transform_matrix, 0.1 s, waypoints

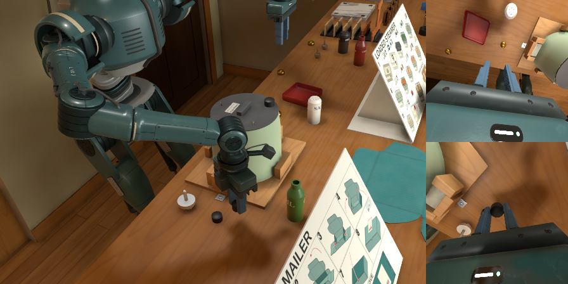R 529 -251 61, 0 1 -100, 88 -48 -1, 27. L 426 268 255, -1 1 -100, 0 -100 -1, 30. Base. Camera 883 -836 761, -45 66 -60, 86 50 -10
right matrix: 0.484 0.875 -0.002 0.529 0.875 -0.484 0.012 -0.251 0.010 -0.008 -1.000 0.061; gripper: 0.027
left matrix: 1.000 0.000 -0.010 0.426 0.000 -1.000 0.007 0.268 -0.010 -0.007 -1.000 0.255; gripper: 0.030
base: 0.000 0.000 0.000

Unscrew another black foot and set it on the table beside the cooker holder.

right matrix: 0.812 0.584 -0.001 0.528 0.584 -0.812 0.009 -0.259 0.004 -0.007 -1.000 0.011; gripper: 0.001
left matrix: 1.000 0.001 0.000 0.427 0.001 -1.000 0.000 0.269 0.000 0.000 -1.000 0.254
